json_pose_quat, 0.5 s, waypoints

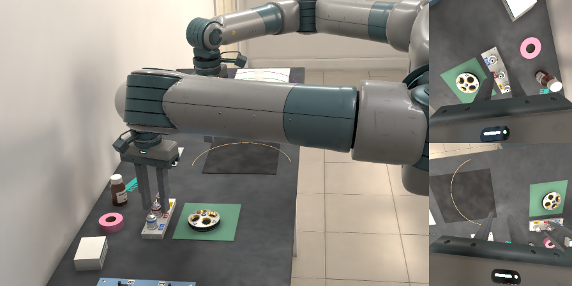R 607 -209 981, 0 0 -100, 7 100 0, 42. L 675 13 893, 0 0 -100, 100 -10 0, 38. Base. Camera 85 1085 1650, 33 -83 -45, -94 -34 -7
{"right": {"position": [0.607, -0.209, 0.981], "rotation": [0.002, -0.036, -0.999, -0.002], "gripper": 0.042}, "left": {"position": [0.675, 0.013, 0.893], "rotation": [0.001, 0.741, 0.672, 0.000], "gripper": 0.038}, "base": [0.000, 0.000, 0.000]}

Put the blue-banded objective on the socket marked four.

{"left": {"position": [0.658, 0.037, 0.953], "rotation": [0.054, 0.899, 0.430, -0.063], "gripper": 0.051}}
